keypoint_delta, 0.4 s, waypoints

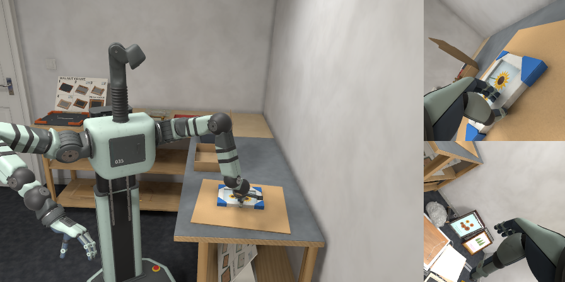R -357 672 716, 14 94 -33, 98 -18 -10, 81, tips 13 -10 103, 18 89 104, 3 90 105, -11 90 102. L 174 808 1226, 1 99 16, -7 16 -98, 20, tips 13 -23 104, 19 -55 105, 5 -55 105, -9 -34 52. Base. Camera 831, 2 38 92, 100 -5 0

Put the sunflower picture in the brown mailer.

R500500500500500501500500501 L498461499502498515500502486t504469486i498517494m500516493r500500498 B500500500
